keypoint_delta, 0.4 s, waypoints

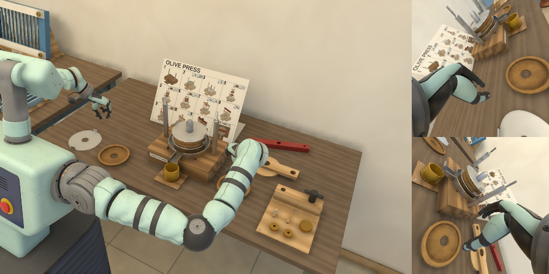R 134 784 853, 10 96 25, -38 -20 90, 69, tips 13 -3 104, 20 78 106, 5 80 105. L -385 800 1118, -1 100 0, -98 -1 -21, 6, tips 13 -26 104, 13 -53 105, 5 -36 62. Base. Camera 1720, 3 62 78, 100 -5 0

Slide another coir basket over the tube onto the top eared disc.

R539568469450498521492510461t500520500i500483500m500481500 L500500500505500501496500499t500499499i500500500m500500500 B500500500
